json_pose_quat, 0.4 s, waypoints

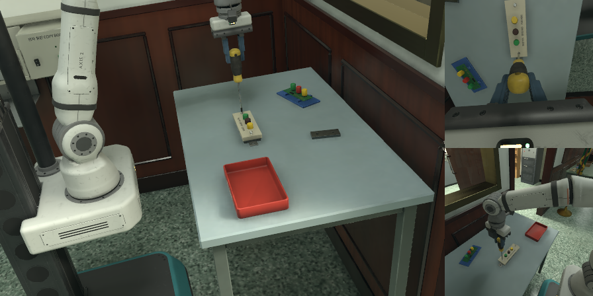R 531 128 967, 1 0 -100, -100 7 -1, 31. Base. Camera 240 -1089 1414, 15 84 -51, 96 -24 -12
{"arm": {"position": [0.531, 0.128, 0.967], "rotation": [0.005, -0.681, 0.732, -0.003], "gripper": 0.031}, "base": [0.000, 0.000, 0.000]}

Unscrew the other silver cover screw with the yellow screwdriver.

{"arm": {"position": [0.534, 0.126, 0.967], "rotation": [0.005, -0.278, 0.960, -0.002], "gripper": 0.022}}
